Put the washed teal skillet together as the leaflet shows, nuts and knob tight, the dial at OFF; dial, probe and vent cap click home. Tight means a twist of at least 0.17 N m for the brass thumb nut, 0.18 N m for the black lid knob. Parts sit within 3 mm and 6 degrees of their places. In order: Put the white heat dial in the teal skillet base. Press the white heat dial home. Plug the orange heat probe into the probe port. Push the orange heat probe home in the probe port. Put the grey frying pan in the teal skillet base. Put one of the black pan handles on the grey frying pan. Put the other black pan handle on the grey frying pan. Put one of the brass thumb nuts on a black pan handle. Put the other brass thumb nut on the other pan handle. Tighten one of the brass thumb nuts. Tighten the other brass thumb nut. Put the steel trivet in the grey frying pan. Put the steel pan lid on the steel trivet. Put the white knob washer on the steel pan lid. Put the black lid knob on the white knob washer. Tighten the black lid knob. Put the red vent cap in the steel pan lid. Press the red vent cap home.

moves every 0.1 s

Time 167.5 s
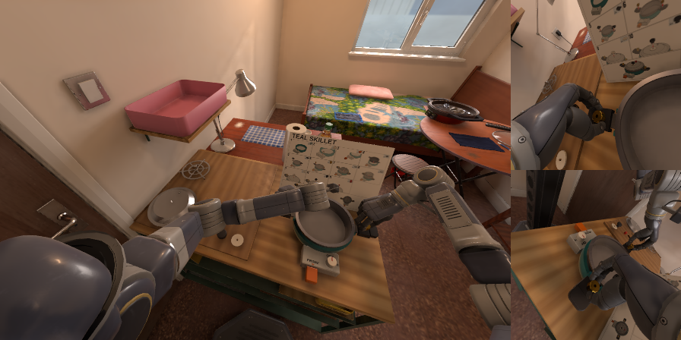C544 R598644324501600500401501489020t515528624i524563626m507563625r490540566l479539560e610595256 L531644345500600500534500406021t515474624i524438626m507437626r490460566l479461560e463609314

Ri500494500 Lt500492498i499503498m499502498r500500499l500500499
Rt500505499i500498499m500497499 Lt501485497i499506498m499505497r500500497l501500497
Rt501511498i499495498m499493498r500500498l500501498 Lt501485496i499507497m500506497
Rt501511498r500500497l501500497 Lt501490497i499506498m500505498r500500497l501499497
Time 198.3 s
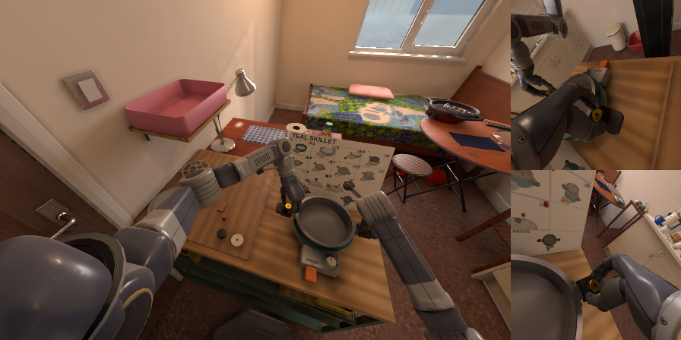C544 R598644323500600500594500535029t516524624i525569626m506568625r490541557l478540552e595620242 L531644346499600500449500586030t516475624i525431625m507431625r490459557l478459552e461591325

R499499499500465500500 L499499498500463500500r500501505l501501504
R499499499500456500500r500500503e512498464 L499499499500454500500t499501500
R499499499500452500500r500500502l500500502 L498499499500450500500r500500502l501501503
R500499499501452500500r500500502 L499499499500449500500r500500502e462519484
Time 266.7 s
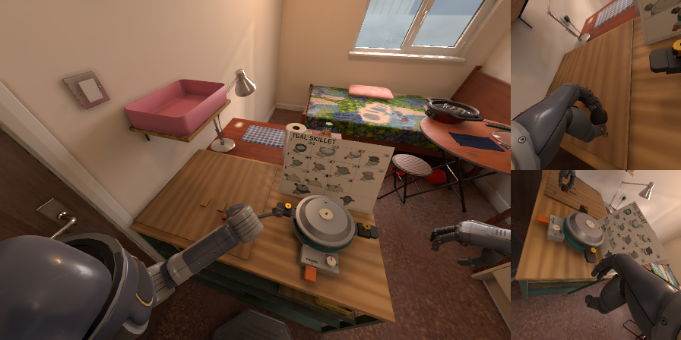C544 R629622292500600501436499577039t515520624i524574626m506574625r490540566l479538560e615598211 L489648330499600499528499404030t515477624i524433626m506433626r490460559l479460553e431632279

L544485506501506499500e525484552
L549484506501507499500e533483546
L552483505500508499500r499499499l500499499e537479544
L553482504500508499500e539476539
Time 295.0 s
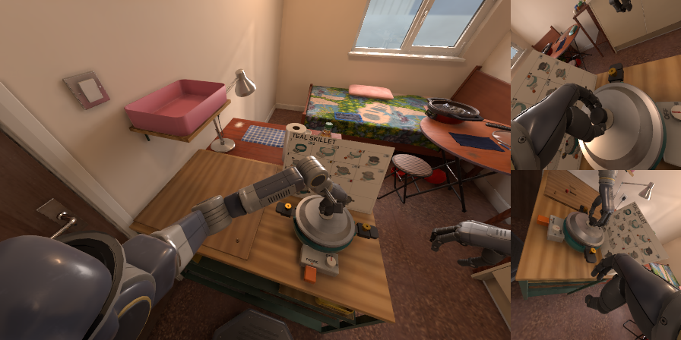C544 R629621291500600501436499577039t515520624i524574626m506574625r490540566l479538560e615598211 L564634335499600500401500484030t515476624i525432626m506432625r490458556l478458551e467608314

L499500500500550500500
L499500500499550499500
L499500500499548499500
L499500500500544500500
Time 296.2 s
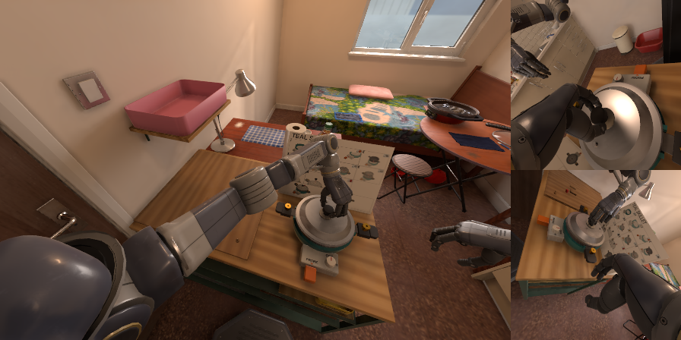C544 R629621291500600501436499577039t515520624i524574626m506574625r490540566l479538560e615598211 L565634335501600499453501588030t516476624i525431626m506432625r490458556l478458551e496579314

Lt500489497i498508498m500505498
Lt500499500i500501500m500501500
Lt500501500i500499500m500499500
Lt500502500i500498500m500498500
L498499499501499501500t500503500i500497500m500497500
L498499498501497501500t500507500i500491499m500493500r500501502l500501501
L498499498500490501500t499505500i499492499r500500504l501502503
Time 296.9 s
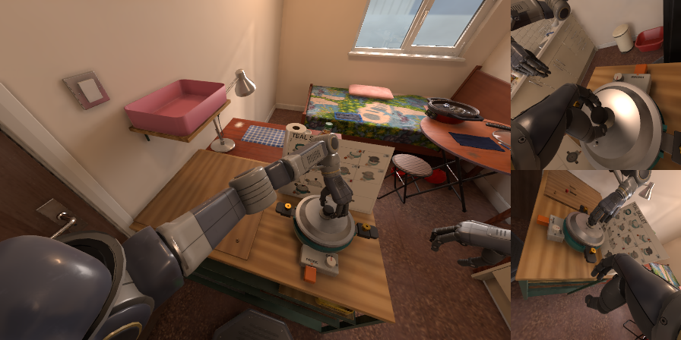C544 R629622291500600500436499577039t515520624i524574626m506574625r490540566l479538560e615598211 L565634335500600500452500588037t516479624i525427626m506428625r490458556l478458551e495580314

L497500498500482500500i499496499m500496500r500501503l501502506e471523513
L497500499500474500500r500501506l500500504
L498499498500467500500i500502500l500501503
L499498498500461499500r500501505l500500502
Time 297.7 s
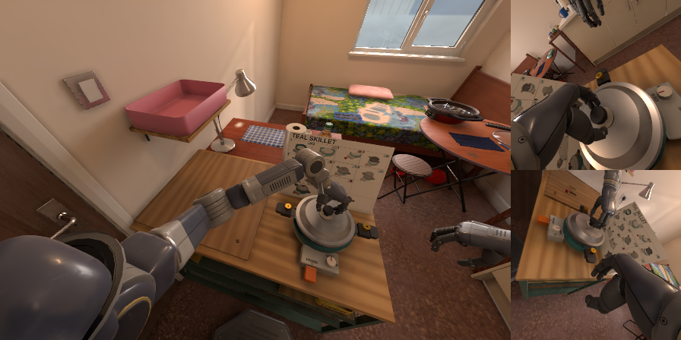C544 R629622291500600501436499577039t515520624i524574626m506574625r490540566l479538560e615598210 L564634335499600500400498509046t515484624i524423625m506423625r490460565l478460558e468605316

L499499499500448499500l501500501
L499499499500448500500
L499499499500447500500
L499499499500446501500
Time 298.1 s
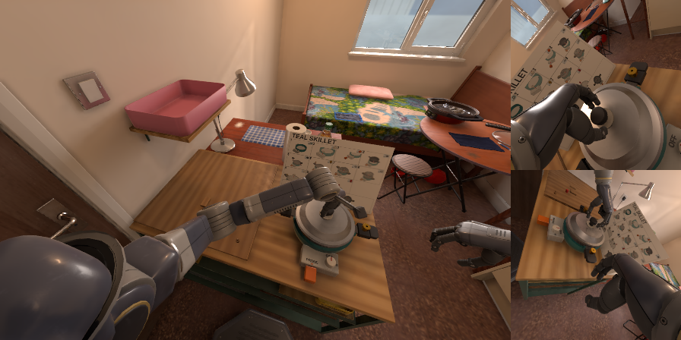C544 R629622291500600500436499577039t515520624i524574626m506574625r490540566l479538560e615598211 L565634335500600499422500437046t515484624i524423625m506423625r490460566l479460559e472610311

L499500499500446501500
L499499500500446501500e543484489
L499499499500452501500
L499499499500462501500
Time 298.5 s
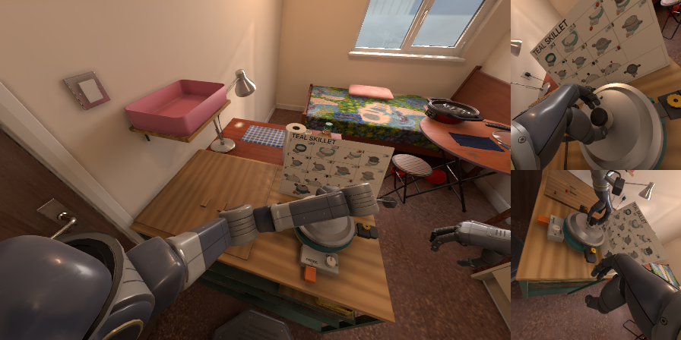C544 R629622291500600500436499577039t515520624i524574626m506574625r490540566l479538560e615598211 L565634336501600499498499400046t515484624i524423625m506423625r490460566l479460560e488605306

L498499498500476501500
hold
L498499499500498500500
hold
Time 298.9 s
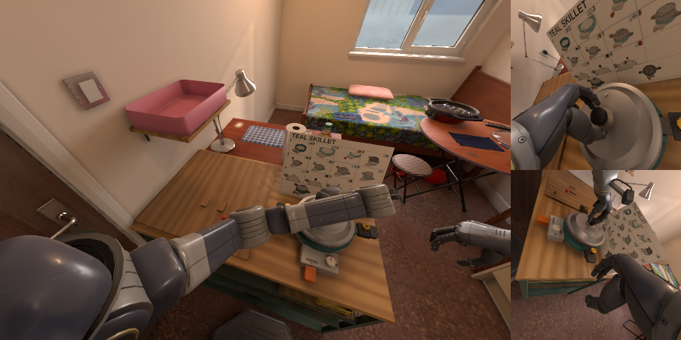C544 R628622291500600500436499577039t515520624i524574626m506574625r490540566l479538560e615598211 L564634335500600499520499402046t515484624i524423625m506423625r490460566l479460560e493603303

Lt500499500i500501500m500501500
L499500499501500500500t500495500i500505500m500505500
L500500499
L499499499501499500500t500495500i500505500m500505500
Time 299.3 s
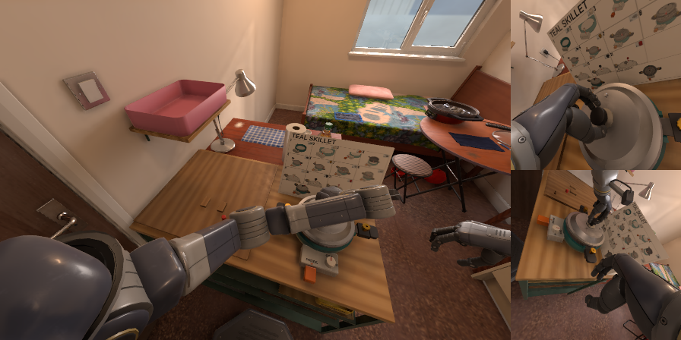C544 R629622291500600501436499577039t515520624i524574626m506574625r490540566l479538560e615598211 L565634335500600500520500402039t515480624i524427625m506427625r490460566l479460560e493603303

L499499499t500496500i500505500m500505500
L499499499500500500500t500496500i500505500m500505500
Lt499501500i500505500m500505500
Lt500496499i499502500m500502499
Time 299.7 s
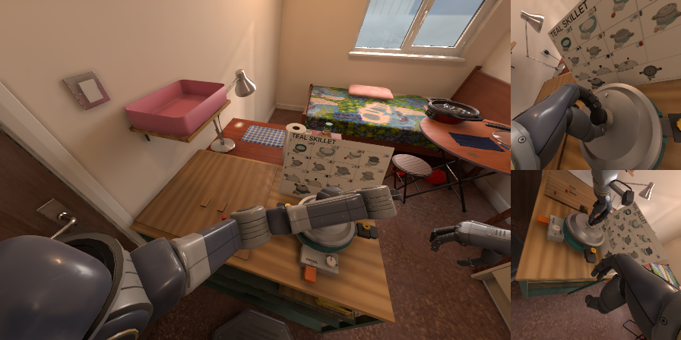C544 R629622291500600501436499577039t515520624i524574626m506574625r490540566l479538560e615598211 L565634335500600500521500402033t515478625i524431626m506430626r490460566l479460560e494602303

Lt501487497i499504498m500505497r500500498l500500498
Lt502479495i499507498m500507497r500500497
Lt502479495i499508498m500508497l501500497
Li499509498m500510497r500500497
Li499510498r500500497l501500498
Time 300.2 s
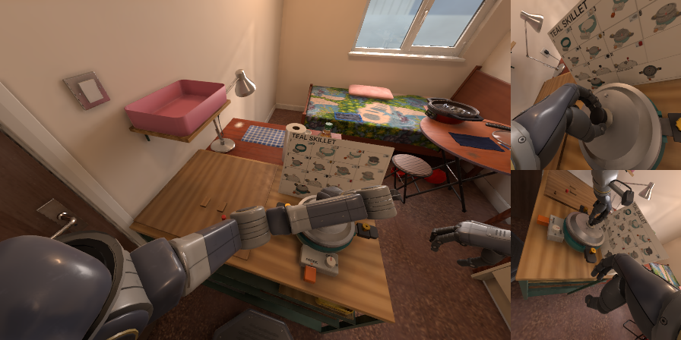C544 R629622291500600501436499577039t515520624i524574626m506574625r490540566l479538560e615598211 L565634335500600500521500402030t516476624i524432625m506431625r490460562l479460556e494602303

Lr500500497l500500498
L498500500t501480495r500500497l500500498
L498500499500508500500
L498500499500520500500r500499497l500499498
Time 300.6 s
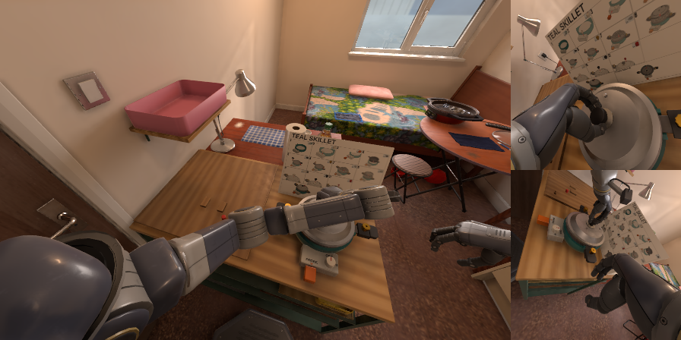C544 R628622291500600501436499577039t515520624i524574626m506574625r490540566l479538560e615598211 L565634335500600500512500401030t516476624i524432625m506432625r490460559l479460554e492603303

L498500500500533500500e472512513
L498500500500545500500
L498500500500552500500r499499498l500499498
L498500499500554500500
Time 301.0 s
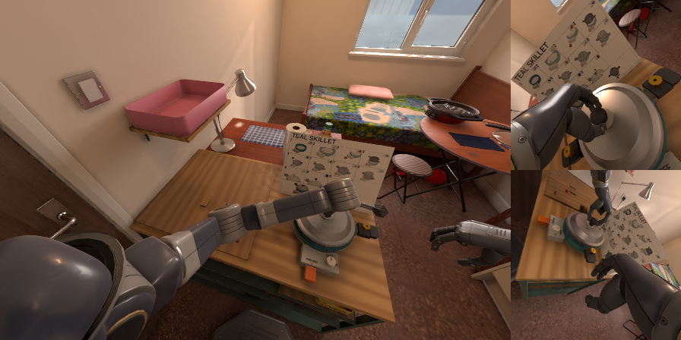C544 R629621291500600501436499577039t515520624i524574626m506574625r490540566l479538560e615598211 L565634335500600500456500410030t516477624i524432625m506432625r490459557l479459552e478609309

L499500499500554500500e467502512
L499500499499553500500r500498499
L499500500499552499500
L499500500499551499500
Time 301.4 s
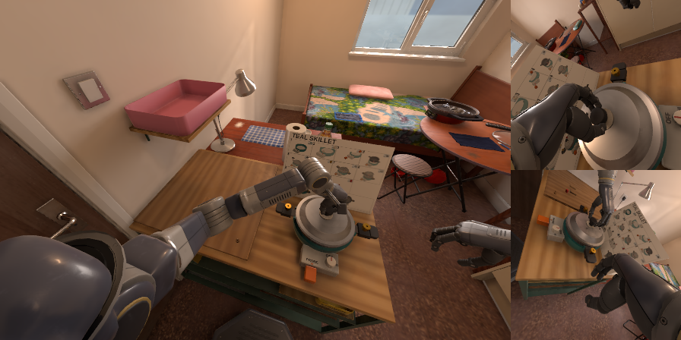C544 R629621291500600501436499577039t515520624i524574626m506574625r490540566l479538560e615598211 L565634335499600500405499468030t516477624i524432625m506432625r490457556l478458551e468608314

L498500500500551499500
L499500500500552500500
L499500500500550500500
L499500500499545500500
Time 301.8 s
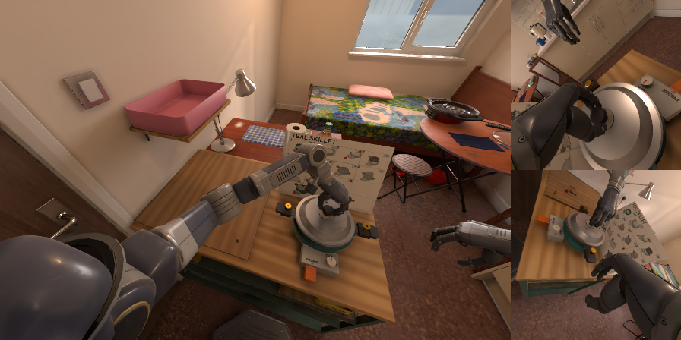C544 R629622291500600501436499577039t515520624i524574626m506574625r490540566l479538560e615598211 L565634335500600501413499549030t516476624i524432625m506432625r490457556l478458551e474599318

L499500500499541500500
L499500500499534500500
L499500500500525500500
L499500500500520500500
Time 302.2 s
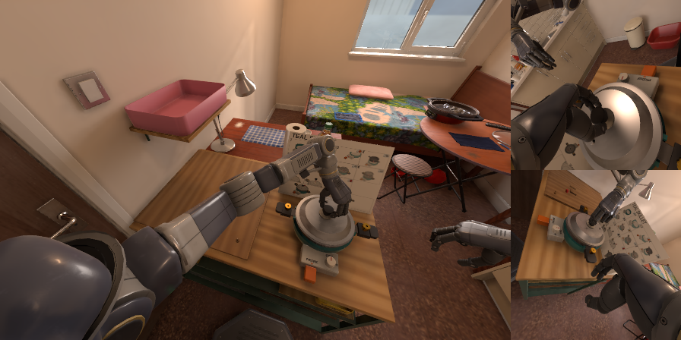C544 R629622291500600501436499577039t515520624i524574626m506574625r490540566l479538560e615598211 L565634335500600500444500583030t517476624i524431626m506432625r490457556l478458551e489586317

L498500499500517500500
hold
L498500499500503500500t498481495
hold
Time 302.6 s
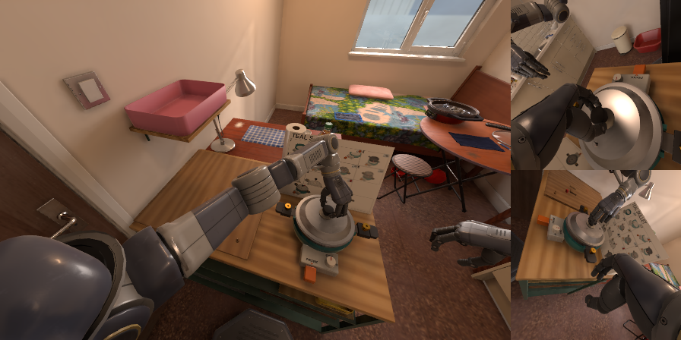C544 R629622291500600501436499577039t515520624i524574626m506574625r490540566l479538560e615598211 L565634336500600499454501589030t517476624i524431626m506432625r490457556l478458551e498578313

hold
L498499499500500500500
hold
hold
hold
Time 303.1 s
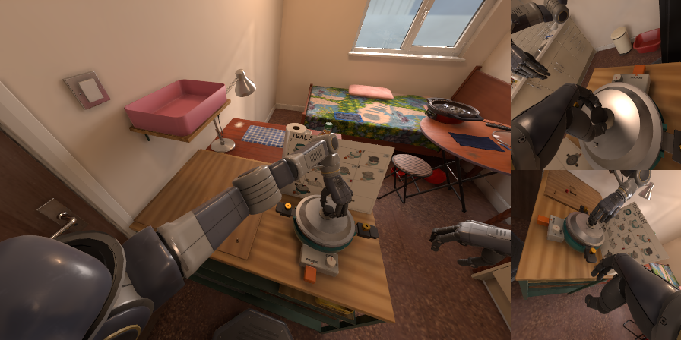C544 R629621291500600501436499577039t515520624i524574626m506574625r490540566l479538560e615598211 L565634335500600499455501589030t517476624i524431626m506431625r490457556l478458551e498577313

L498500499500499500500t498485496i499509497m500508497
L498500499500498500500t499494499i499503499m500503499
L498500499500499501500t500501500i500499500m500499500
Lt500502500i500498500m500498500
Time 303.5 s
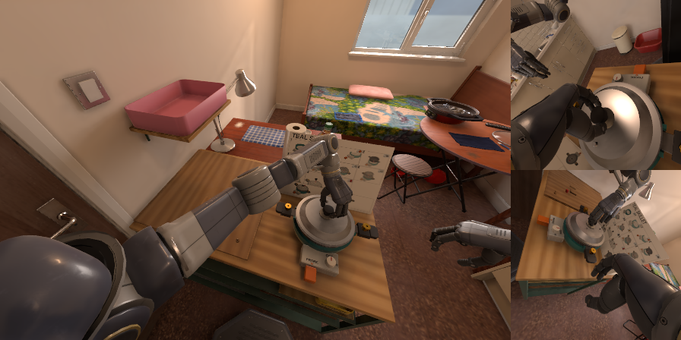C544 R629621291500600501436499577039t515520624i524574626m506574625r490540566l479538560e615598211 L565634336500600499454500589033t517477624i525429626m507429626r490457556l478458551e498577313

Lt500504500i500498500m500498500
L498499498501497500500t500504500i500497500m500497500
L498499498501489500500t499506500i499493500m500494500r500501502l501502502
L497499498500481500500t499504500i499495500r500502506l500502505e471534509
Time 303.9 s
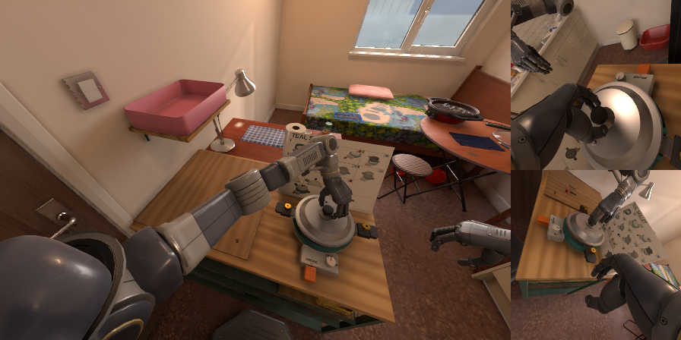C544 R628622291500600500436499577039t515520624i524574626m506574625r490540566l479538560e615598211 L565634335499600500444499583043t517482624i524424626m507425626r490458557l479460552e493582315

L497499498500474500500t498502500r500501505l500501504
L499499499500467500500r500501503l500501503
L499499498500461500500i500501500r500502504
L499498498500455499500l500500502
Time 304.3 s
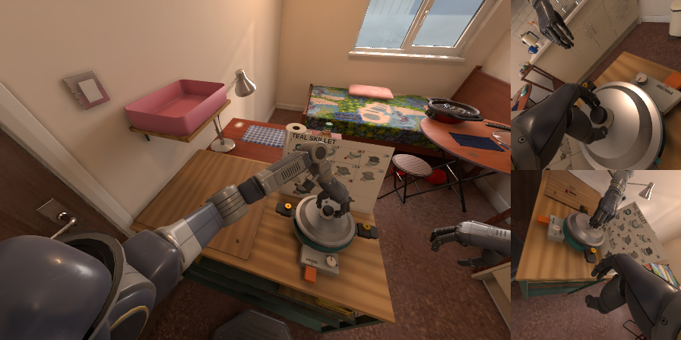C544 R629622291500600501436499577039t515520624i524574626m506574625r490540566l479538560e615598210 L564635335499600500410499544046t515483624i524423626m507423626r490460563l478461556e478599316

L499498498500450499500m500501500l501500502
L499498498500448500500r500500502
L500498498500448500500l501500502
L500499498500448500500r500499501
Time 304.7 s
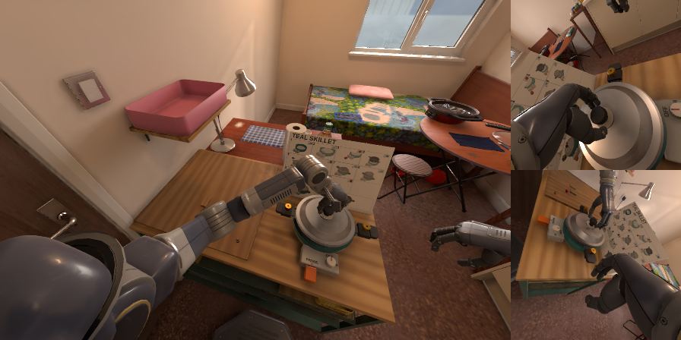C544 R629622291500600501436499577039t515520624i524574626m506574625r490540566l479538560e615598211 L565634335499600500405499469045t515483624i524423626m507423626r490461565l479461558e470610311

L500500498500447500500r500499501
L499500499500447500500l500500501e521500492
L499499500500446500500
L499499500501446501500
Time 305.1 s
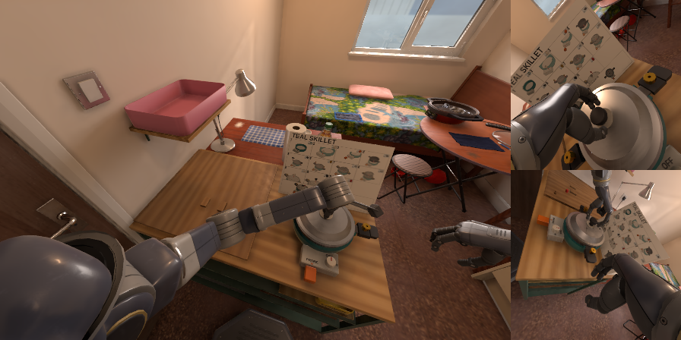C544 R629621291500600500436499577039t515520624i524574626m506574625r490540566l479538560e615598211 L565634335501600499456499410045t515483624i524423626m507423626r490460566l479461559e477612307

L499499499501446501500
L499499499500453501500
L499499499500463501500
L498499498500477501500
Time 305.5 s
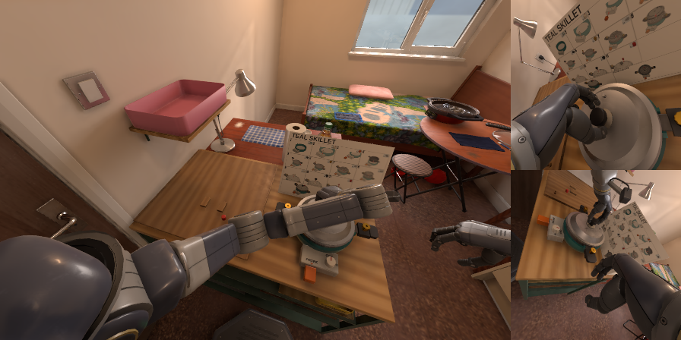C544 R629622291500600501436499577039t515520624i524574626m506574625r490540566l479538560e615598211 L565634335500600500517500401045t515483624i524423626m507423626r490460566l479461560e492606301

L498499498
hold
L499499500500500500500
L499499499
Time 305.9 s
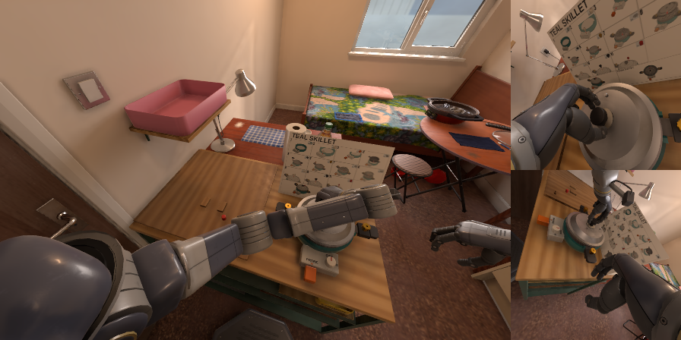C544 R629621291500600500436499577039t515520624i524574626m506574625r490540566l479538560e615598211 L565634335500600500521500402045t515483624i524423626m507423626r490460566l479461560e495604300

Lt500498500i500502500m500502500
Lt500495500i500505500m500506500
L498499500500499500500i500506500
L498499500t500495500i500506500m500506500
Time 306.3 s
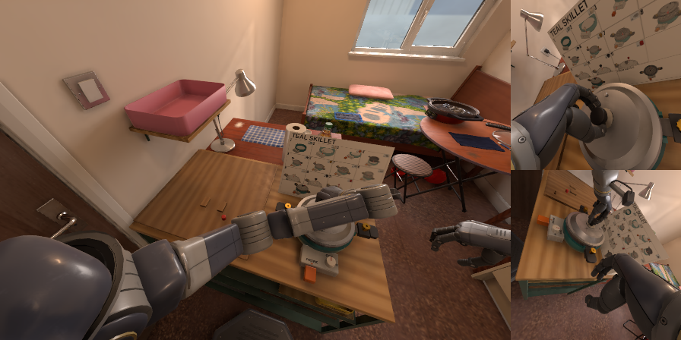C544 R629622291500600501436499577039t515520624i524574626m506574625r490540566l479538560e615598211 L565634335500600500522500402035t515479624i524428626m507429626r490460566l479461560e495604300

Lt500496500i500506500m500506500
Lt500501500i500506500m500506500
Lt500498499i500502499m500502499
L499500499t501489498i499504499m499504498r500500498l500500499
Lt501480496i499506498m499506497r500500497l500500497
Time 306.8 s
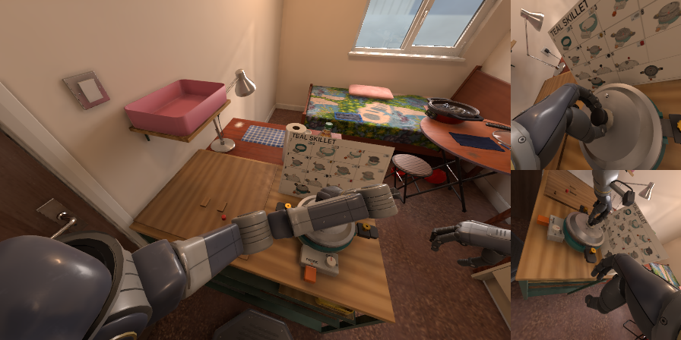C544 R629622291500600500436499577039t515520624i524574626m506574625r490540566l479538560e615598211 L565634335500600500522500402033t515480624i524432625m507432626r490460566l479461560e495604300

Lt502478495i499508498m499509497l501500497
Li499509498r500500497
Lt502479494i499510497m500510496r500500497l501499498
Ll500500498
Lr500500497l500500498
Lm500510497r500500497l500500498
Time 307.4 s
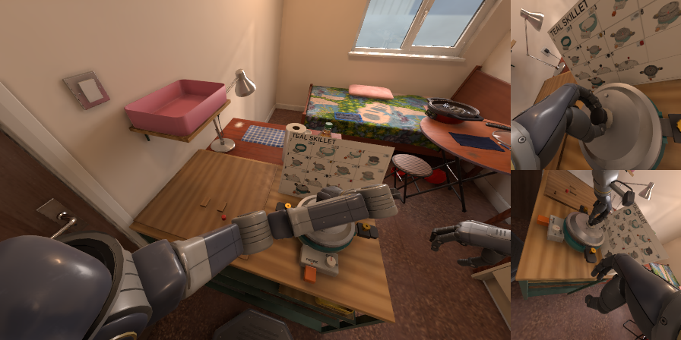C544 R629622291500600501436499577039t515520624i524574626m506574625r490540566l479538560e615598211 L565634335500600500522500402030t515477624i524433625m506432625r490460561l479461555e495604300

L499500499500509500500e492502505
L499500499500521500500r500499497l500499498
L498500499500535499500
L498500499500547499500
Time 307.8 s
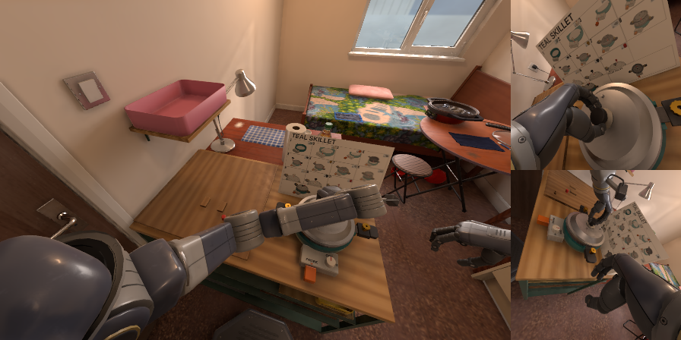C544 R629622291500600501436499577039t515520624i524574626m506574625r490540566l479538560e615598211 L565634335500600500501500400030t515477624i524432625m507432625r491459558l479460553e487608303

L498500499500553500500r499499499l500499499e460514513
L499500499500554500500
L499500499500554500500
L498500499500554499500t500480495r500498499
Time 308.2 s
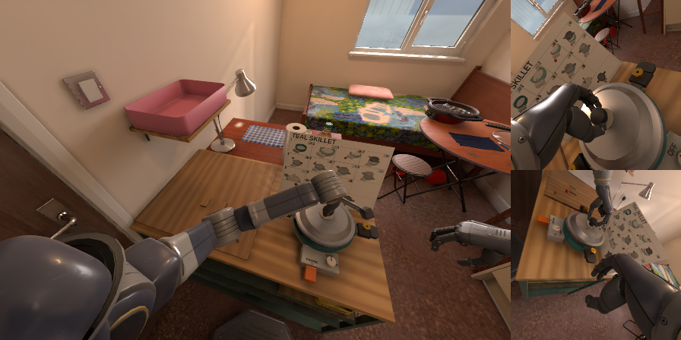C544 R629622291500600501436499577039t515520624i524574626m506574625r490540566l479538560e615598211 L565634335499600500424499436030t516477624i524432625m507432625r490458556l478459551e473612308

L498500499499554499500
L499500500499553500500
L499500500500553500500
L499500500500553499500
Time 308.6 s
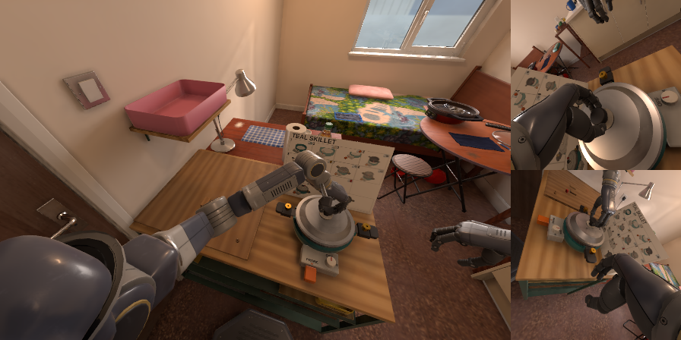C544 R629622291500600501436499577039t515520624i524574626m506574625r490540566l479538560e615598211 L565634335499600501400499509030t516477624i524432625m507432625r490457556l478459551e471606314

L499500500499550499500
L499500500499545500500
L499500500499541500500
L499500500500533500500
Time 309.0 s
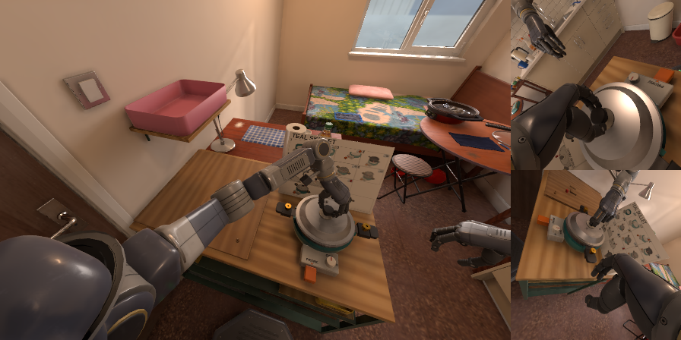C544 R629622291500600501436499577039t515520624i524574626m506574625r490540566l479538560e615598211 L565634335500600500429500570030t516477624i524432625m507432625r490457556l478459551e485592317

L499500500500524500500
L499500500500519500500
L498500499500513500500
L498499499500506500500
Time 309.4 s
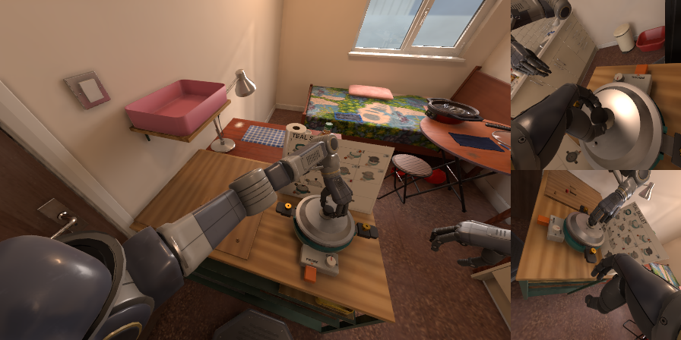C544 R629622292500600501436499577039t515520624i524574626m506574625r490540566l479538560e615598211 L565634336500600500452500588030t517476624i524431625m507432625r490457556l478459551e497580313

hold
hold
L498499499500500500500t498481494i498512497
hold
hold
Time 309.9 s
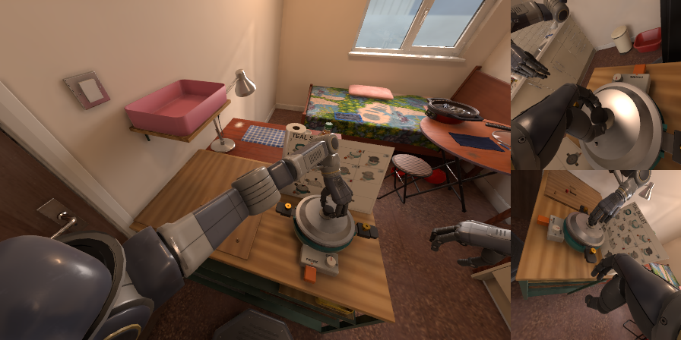C544 R629621291500600501436499577039t515520624i524574626m506574625r490540566l479538560e615598211 L565634336500600500454500589030t517476624i524431625m507432626r490457556l478459551e498578313

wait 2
L498499499500499500500t498489498i499506499m500506498
Lt500499500i500501500m500501500
L498500499500499501500t500501500i500499500m500499500
L498500499500500501500t500503500i500498500m500498500
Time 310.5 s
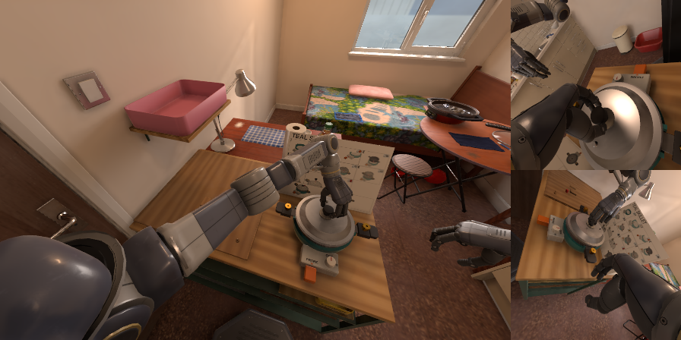C544 R629622291500600501436499577039t515520624i524574626m506574625r490540566l479538560e615598211 L565634336500600500453500588032t517477624i525430626m507430626r490457556l478459551e497579313

L498499498500499501500t500504500i500497500m500497500
L498499498500497501500t499506500i500494500m500493500r500501502l500500502
L498499499500490500500t499504500i499495499m500494499r500502504
L498499498500484500500i499497499r500503505l501502505
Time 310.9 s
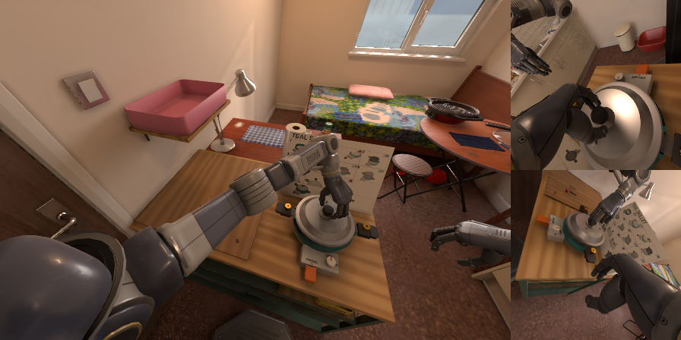C544 R628622291500600500436499577039t515520624i524574626m506574625r490540566l479538560e615598211 L565634335499600500450500587042t516482624i525425626m507425626r490458557l478459552e494582314

L497499498500478500500t499501500i499499500r500501506l500501503
L498499498500470500500r500501504l501503504
L498499498500463500500r500500504l501501503
L499499498500457500500r500500502
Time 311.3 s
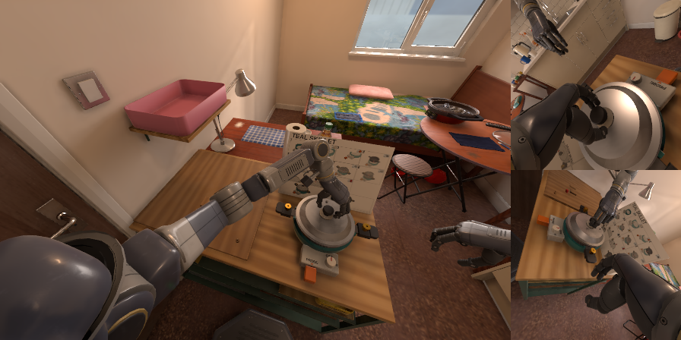C544 R629621291500600501436499577039t515520624i524574626m506574625r490540566l479538560e615598210 L564634335499600500417499555045t515483624i524423625m507423625r490460564l479461557e480598316

L499498498500451500500r500500502
L499498498500448499500l500500501e476526490
L500498499500448499500l500500501
L500499499500448500500
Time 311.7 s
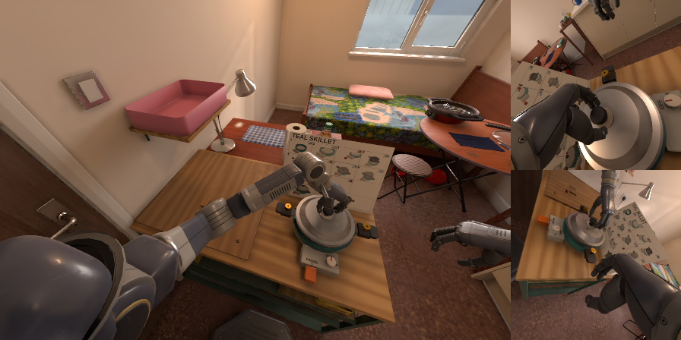C544 R629622291500600501436499577039t515520624i524574626m506574625r490540566l479538560e615598211 L565634335499600499401499483045t515483624i524423625m507423625r490460566l479461559e469610312

L500499498500447500500
L499499498500446500500
L499499499500446500500
L499500500500446501500
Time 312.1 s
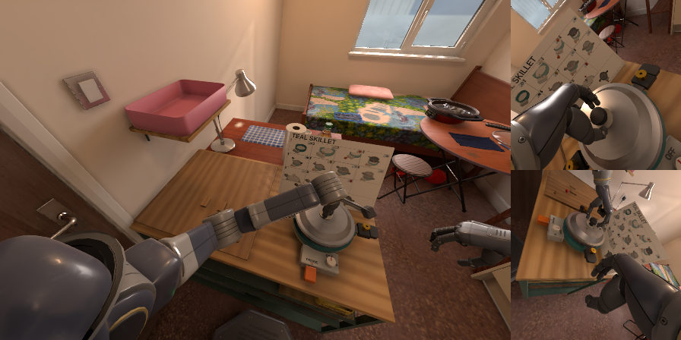C544 R629622291500600500436499577039t515520624i524574626m506574625r490540566l479538560e615598211 L565634335501600499435500424045t515483624i524423625m507423625r490460566l479461559e476613306

L499500500500446501500e542483491
L499499499501450501500
L499498499501459501500
L498498498500473501500
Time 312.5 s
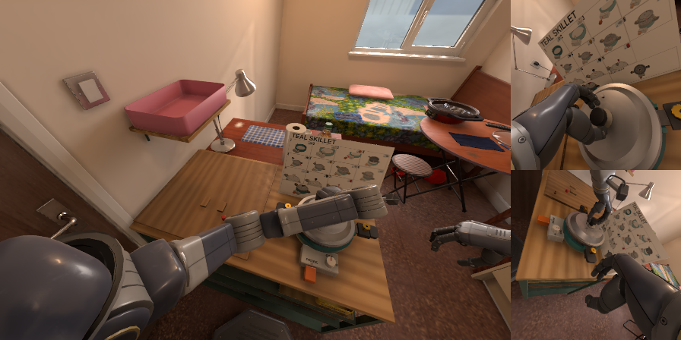C544 R629622291500600500436499577039t515520624i524574626m506574625r490540566l479538560e615598211 L565634335501600500511500401045t515483624i524423625m507423625r490460566l479461559e492606302

L498499498500487501500
hold
hold
hold
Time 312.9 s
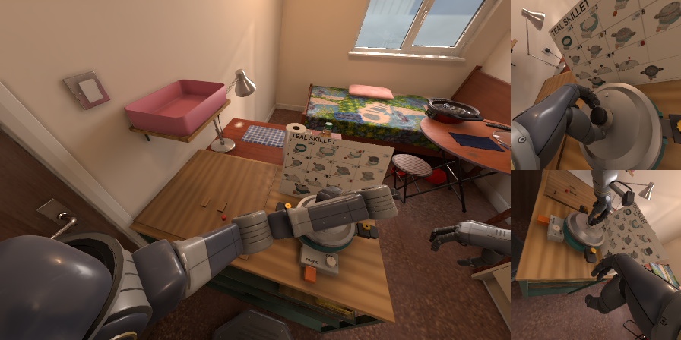C544 R629622291500600500436499577039t515520624i524574626m506574625r490540566l479538560e615598211 L565634335500600500523500403045t515483624i524423625m507423625r490460566l479461559e495604300

L499499500t500495500i500505500m499504500
L499499500499499500500
Li500505500m500504500
L498500500t500497500i500505500m500504500
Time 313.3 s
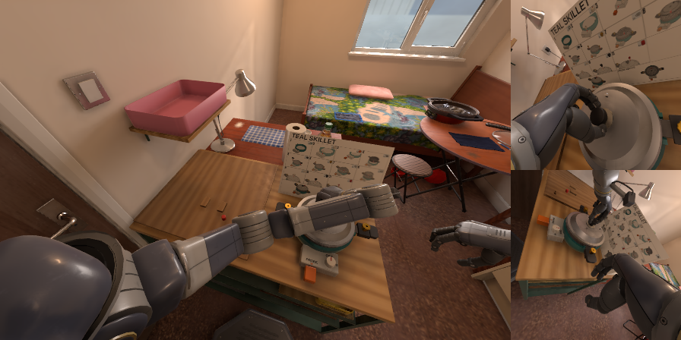C544 R629622291500600501436499577039t515520624i524574626m506574625r490540566l479538560e615598211 L565634335500600499524499403037t516479624i524428625m506426625r490460566l479461559e495604300

Lt499497500i500505500m500504500
Lt499501500i500505500m500504500
Li500501500m500504500
Lm500504500
Li500499500m500501500
Lt501489499i499506499m500503499r500500499l500500499
L499499498t502479495i499511497m500507497r500500497l500500498
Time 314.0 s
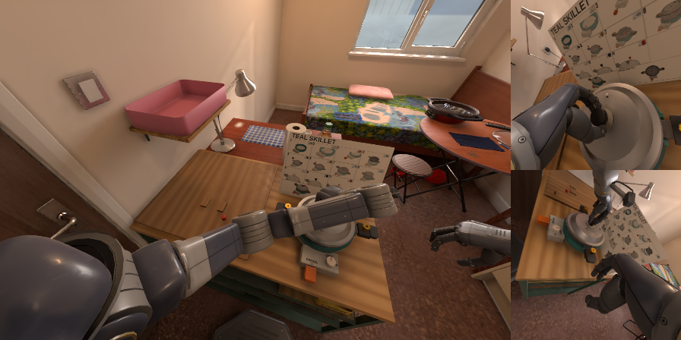C544 R629622291500600500436499577039t515520624i524574626m506574625r490540566l479538560e615598211 L564634336500600499524499403033t515479624i524432626m506432625r490460566l479461559e495604300

Lt502476494i499513497m500510496l501500497
L498499498t502477494i499514496m499511496r500500497
L498499497r500500497l501499497
Lr500500497
